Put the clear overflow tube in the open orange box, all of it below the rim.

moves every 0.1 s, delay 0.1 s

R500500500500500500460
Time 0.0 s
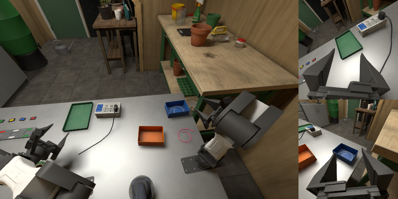C548 R560623353438528573568474568075 L399630325509541591578554468075

R498499499501497494460
R494498499503492484460
R489500497505486471476
R484504496506479457500
R482506497508475448500
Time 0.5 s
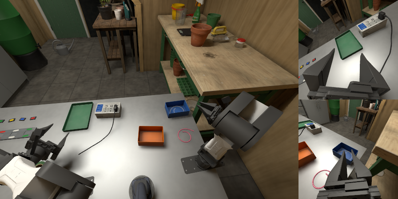C548 R559623353436532570562468571019 L399630325509541591578554468075

R482508499508474444500
R485509502509475442500
R490508505510477442500
R494507510511478442500
R497506513511480443500
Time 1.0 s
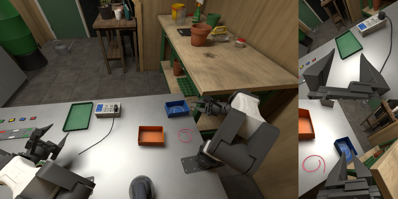C548 R549624352444562554505437578019 L399630325509541591578554468075

R499507518510480443500
R501509522509480443500
R503509527509480443500
R504508531510480443500
R505509536511480443500
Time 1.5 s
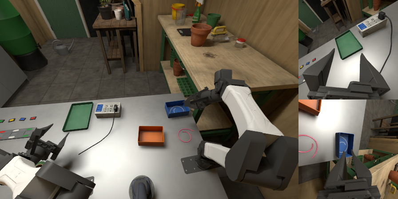C548 R544625354465581547454441567019 L399630325509541591578554468075

R505509539512478443500
R506509543513477443500
R506509546514476443500
R505518546513476448500
R504532542510478456500
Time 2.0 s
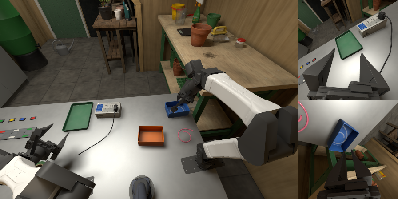C548 R540631365502587550411479540019 L399630325509541591578554468075

R500540536507483471500
R495544528504488487500
R496544515499493496500
R499539502495497499500
R500527498495499500500
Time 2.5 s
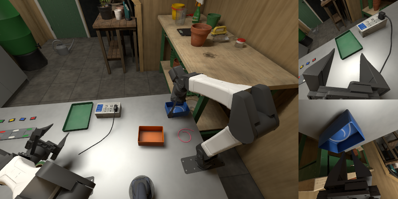C548 R540643372514584552404499527019 L399630325509541591578554468075

R500517497
hold
R501509498498500501500
hold
hold
R502512501499499499500
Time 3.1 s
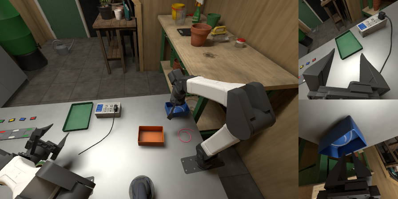C548 R540647371513586550404499526019 L399630325509541591578554468075

R504520505499499496500
R505528508499498494500
R506536510499497492500
R505538511
R504535512502498495500
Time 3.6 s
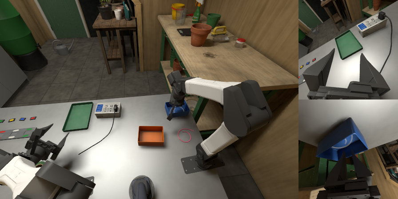C548 R540651372514586549403502525019 L399630325509541591578554468075

R504531509502499497500
R505527503500500497500
R506521499
hold
R506511498
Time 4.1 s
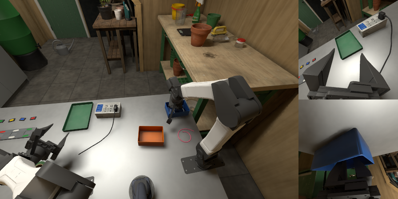C548 R540661373516586548403505524019 L399630325509541591578554468075

hold
R506510496498500498481
hold
hold
hold
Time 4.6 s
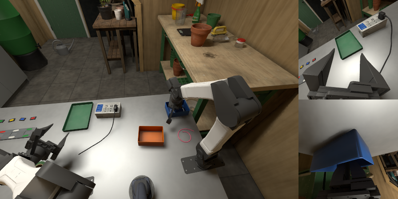C548 R540661374516585550403504524003 L399630325509541591578554468075

hold
R506499496498501498500
R505483499500501498500
R507468497499500498500
R511456490496500498500
R512442491497498498500
R511433494500496499500
R513431491498492499500
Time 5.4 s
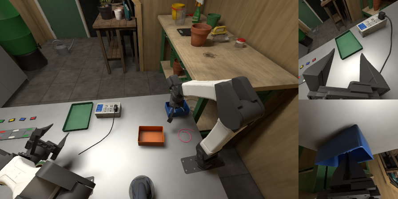C548 R542652374517586549403506524003 L399630325509541591578554468075

R515433484495489497500
R514434488497489498500
R510435499502492500500
R507445505505495501500
R504461505
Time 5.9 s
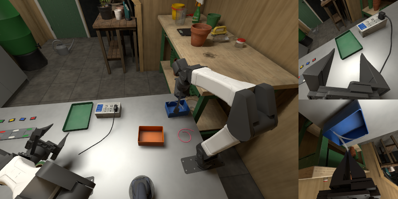C548 R545630374514584552402506517003 L399630325509541591578554468075

R502477503503498501500
hold
R502494496
hold
R496495488
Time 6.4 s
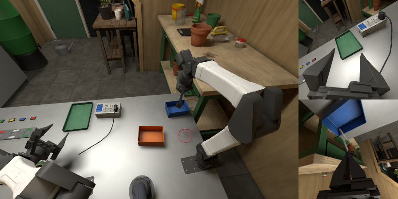C548 R545624375513583555401505516003 L399630325509541591578554468075

R490498476500500499500
R480499461501500499500
R471501447501501498500
R467505437500501497500
R466506434500502497500
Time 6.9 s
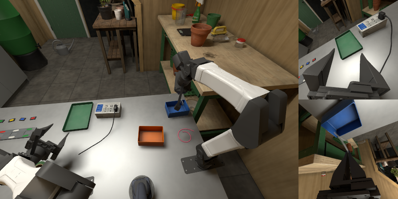C548 R540623370510581557401504513003 L399630325509541591578554468075

R465502437502503498500
R462497440503503499500
R460496442504503499500
R459498441504502499500
R461498443505503500500
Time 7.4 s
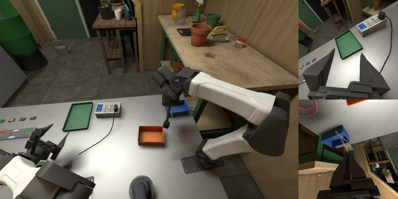C548 R523624350506581558400504505003 L399630325509541591578554468075

R463498447
R467498455504503501500
R470497465503500501500
R477496477503498501500
hold
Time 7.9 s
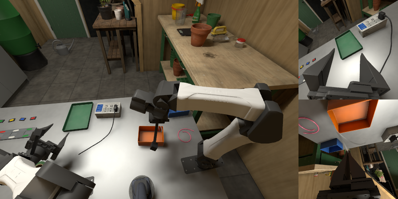C548 R508625330503580560400504499003 L399630325509541591578554468075

R492496496
hold
R498497502502501500500
R498505503500500501500
R498516503498499503500
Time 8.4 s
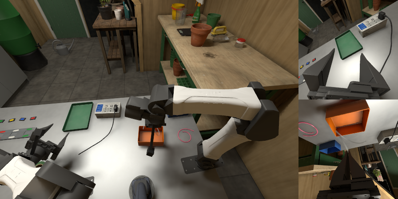C548 R505625327502580560400503498003 L399630325509541591578554468075

R495529506497499505500
R491543508497497507500
R489551508497498507500
R486555506498498506500
R482554503499499506500
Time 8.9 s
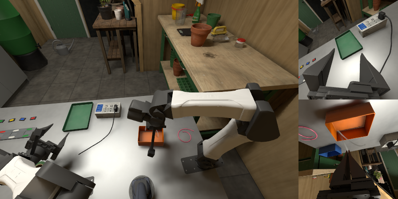C548 R507634329502581559400504499003 L399630325509541591578554468075

R480551501499500504500
R477549500500500504500
R473545501500501505500
R480539499500501504500
R491535497499500500500
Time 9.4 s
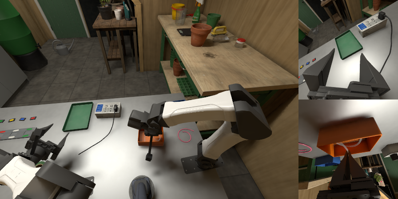C548 R503650330501582558400503498003 L399630325509541591578554468075

R498527496499500498500
R502520495
hold
hold
hold
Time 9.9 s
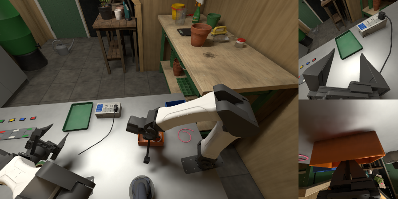C548 R501658329502582558400504498003 L399630325509541591578554468075

R501506498499500500519
hold
hold
hold
R501500497
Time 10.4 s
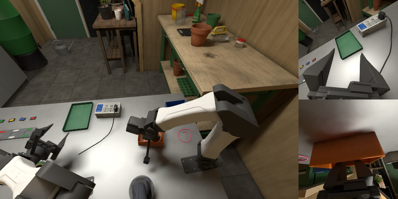C548 R501658329502582558400503498022 L399630325509541591578554468075

R500484496500500501500
R501467494
R508452490499501498500
R511438487499500498500
R515432486498496499500
R526435484496490497500
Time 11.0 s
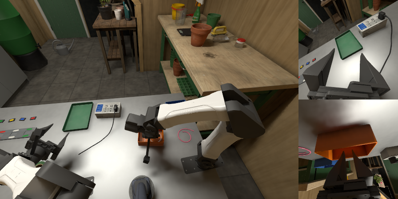C548 R501646328500582558400502497022 L399630325509541591578554468075

R544439481494483493500
R551443481493479492500
R544446485495480496500
R531453490497485501500
R519467494
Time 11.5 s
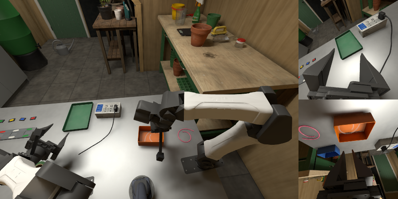C548 R512627324492583555402502482022 L399630325509541591578554468075

hold
R506490498498496500500
hold
R502495498
hold
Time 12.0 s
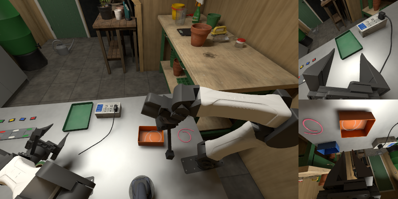C548 R514623323489584554402502478022 L399630325509541591578554468075

hold
hold
hold
hold
hold
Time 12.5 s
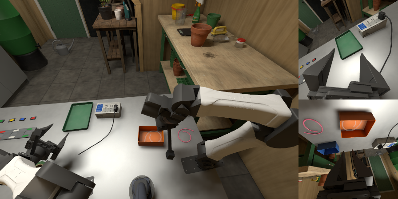C548 R514623323489584554403502478022 L399630325509541591578554468075

hold
hold
hold
hold
hold
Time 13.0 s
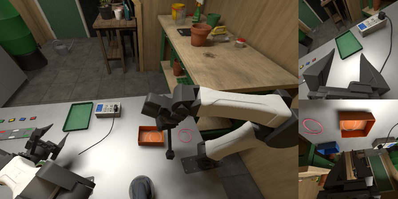C548 R514623323489584554403502478022 L399630325509541591578554468075

done
